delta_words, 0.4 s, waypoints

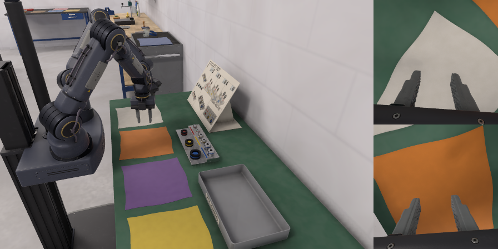R -209 630 1105, 0 100 0, 100 0 5, 44. L -211 651 1323, 3 100 -1, -69 1 -72, 43. Base. Camera 1596, 0 51 86, 100 0 0

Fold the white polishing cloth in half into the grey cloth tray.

R left 39 down 33 away 109 ccw 11 L left 76 down 12 away 84 tipaway 1 cw 22 tipleft 1 B500500500
